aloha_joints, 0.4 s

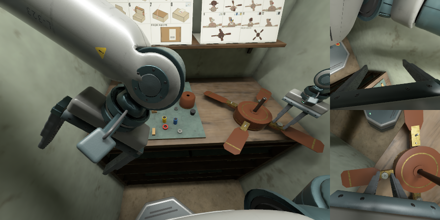R joints 73 99 -78 106 -89 85 -101, 376 -658 73, 0 1 -100, 95 32 0, 38. L joints 130 4 -96 136 -40 102 -79, 276 147 290, 2 71 -70, 30 67 68, 128. Torso joints 712. Base. Camera 132 -19 557, 67 -13 -73, -19 -98 0
[2.263, 0.076, -1.674, 2.367, -0.698, 1.777, -1.384, 1.00, 1.274, 1.730, -1.361, 1.857, -1.547, 1.477, -1.768, 0.29, 0.712, 0.000, 0.000, 0.000]

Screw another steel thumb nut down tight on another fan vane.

[2.264, 0.077, -1.674, 2.366, -0.698, 1.778, -1.384, 1.00, 1.274, 1.727, -1.359, 1.857, -1.548, 1.484, -2.747, 0.29, 0.712, 0.000, 0.000, 0.000]
